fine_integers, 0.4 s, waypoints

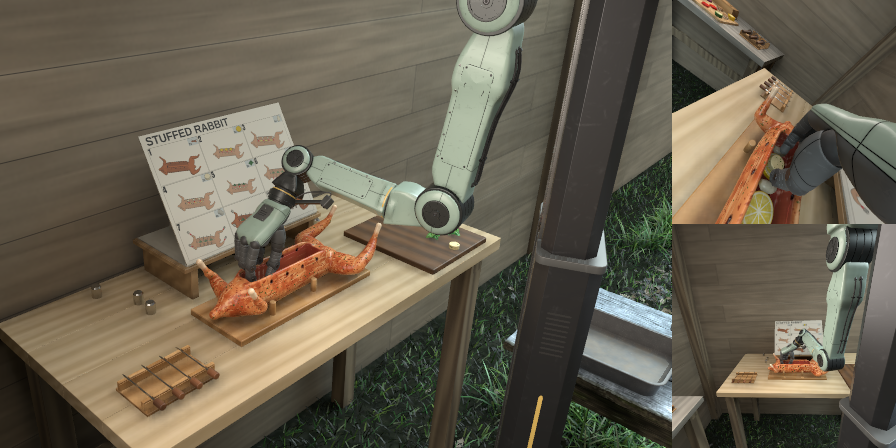R 499 57 83, 2 6 -100, 41 91 6, 17, tips 19 31 149, 20 81 151, 8 53 86, -14 48 79. Base. Camera -15 1236 839, 25 -86 -44, -95 -30 4
49929,5677,8260,6501,30617,999,1657,1931,3130,14906,2041,8107,15063,822,5287,8649,-1364,4805,7936,0,0,0

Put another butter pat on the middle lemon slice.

49097,3125,13442,6605,30571,993,1911,1928,2832,14806,1948,8408,14964,771,5278,8942,-1366,4805,7947,7,4,-7
